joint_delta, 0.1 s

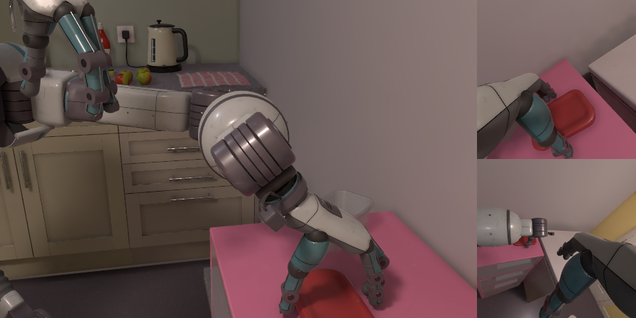R joints 155 37 -77 113 -93 100 -104, 636 -34 1205, 0 0 -100, 100 0 0, 119, tips 21 -14 152, 30 130 154, 6 130 155. L joints 122 28 -77 81 46 -102 89, 932 153 908, -1 0 -100, -71 -70 0, 112, tips 22 8 153, 30 -125 155, 6 -125 154. Torso joints 274. Camera 1116 -367 1334, -52 77 -37, 83 56 1

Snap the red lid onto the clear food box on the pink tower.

L497500500501498502502499t500500500i500500500m500501500
